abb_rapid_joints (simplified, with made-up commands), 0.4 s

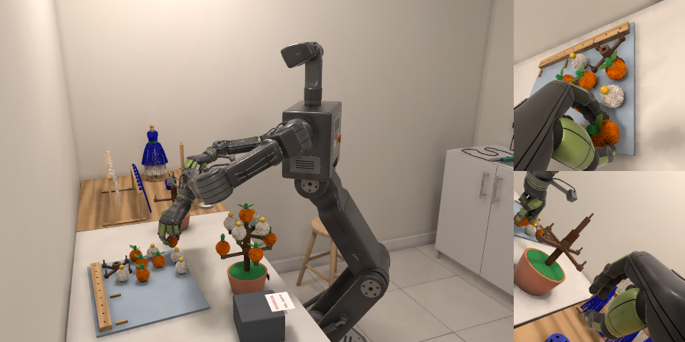R joints 52 40 -63 81 -49 36 98, 554 -58 142, 27 56 -78, 18 77 61, 20, tips 15 29 124, 24 64 126, 7 65 125, -10 40 66, -22 39 60. L joints 62 57 -85 112 38 -101 127, 436 342 61, 1 0 -100, -34 -94 -1, 28, tips 15 -22 124, 24 -65 125, 7 -65 125, -10 -40 61, -21 -40 55. Torso joints 452. Base. Camera -263 1544 721, 29 -91 -29, -95 -30 -1
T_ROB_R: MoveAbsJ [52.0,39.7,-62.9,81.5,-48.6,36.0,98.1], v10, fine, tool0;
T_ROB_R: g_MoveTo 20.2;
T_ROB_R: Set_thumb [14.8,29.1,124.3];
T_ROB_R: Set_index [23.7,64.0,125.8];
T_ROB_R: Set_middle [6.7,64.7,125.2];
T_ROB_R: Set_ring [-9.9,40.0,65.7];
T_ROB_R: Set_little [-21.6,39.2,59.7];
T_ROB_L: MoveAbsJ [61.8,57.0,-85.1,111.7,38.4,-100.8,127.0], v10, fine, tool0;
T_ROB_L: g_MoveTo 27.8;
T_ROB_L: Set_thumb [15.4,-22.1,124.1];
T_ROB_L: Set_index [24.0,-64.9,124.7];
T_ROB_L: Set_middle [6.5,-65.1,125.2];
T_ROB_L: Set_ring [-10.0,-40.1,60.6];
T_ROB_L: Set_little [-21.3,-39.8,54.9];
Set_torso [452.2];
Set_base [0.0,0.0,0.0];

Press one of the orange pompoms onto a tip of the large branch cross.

T_ROB_R: MoveAbsJ [52.2,39.7,-62.9,81.5,-48.6,36.0,98.2], v10, fine, tool0;
T_ROB_R: g_MoveTo 20.0;
T_ROB_R: Set_index [23.7,63.5,125.4];
T_ROB_R: Set_middle [6.8,64.8,125.2];
T_ROB_R: Set_ring [-9.9,40.1,65.2];
T_ROB_R: Set_little [-21.3,39.2,59.7];
T_ROB_L: MoveAbsJ [68.3,55.6,-86.5,113.6,38.4,-97.6,115.0], v150, fine, tool0;
T_ROB_L: g_MoveTo 14.3;
T_ROB_L: Set_thumb [17.4,-45.7,118.2];
T_ROB_L: Set_index [21.9,-55.2,122.0];
T_ROB_L: Set_middle [5.5,-53.3,120.3];
T_ROB_L: Set_ring [-9.9,-41.1,57.6];
T_ROB_L: Set_little [-21.5,-41.1,51.6];
Set_torso [451.1];
